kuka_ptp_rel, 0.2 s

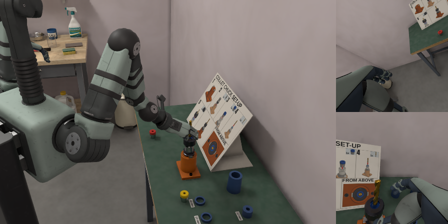R joints 149 -1 15 136 45 19 102, 476 -266 210, 57 14 -81, 24 -97 1, 66, tips 12 1 104, 19 81 105, 5 79 105, -9 34 52. L joints 167 -8 -85 125 -66 -32 -32, 304 421 372, 0 0 -100, -100 0 0, 81, tips 13 10 103, 18 -89 104, 3 -89 105, -11 -90 102. Torso joints 816. Base. Camera -333 -832 895, 67 54 -51, 63 -77 1

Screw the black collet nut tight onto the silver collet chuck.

R: PTP_REL {A1 4.98, A2 1.07, A3 0.55, A4 3.23, A5 -0.17, A6 -1.80, A7 -0.99}
R: GRIP(74.0)
R: SET_thumb({thumb_x 0.5, thumb_y -1.7, thumb_z 0.0})
R: SET_index({index_x -0.5, index_y 0.0, index_z 0.4})
R: SET_middle({middle_x 0.0, middle_y 1.2, middle_z 0.5})
R: SET_ring({ring_x 0.0, ring_y -0.7, ring_z 1.0})
L: PTP_REL {A1 -0.19, A2 0.06, A3 0.27, A4 -0.19, A5 0.04, A6 0.18, A7 0.25}
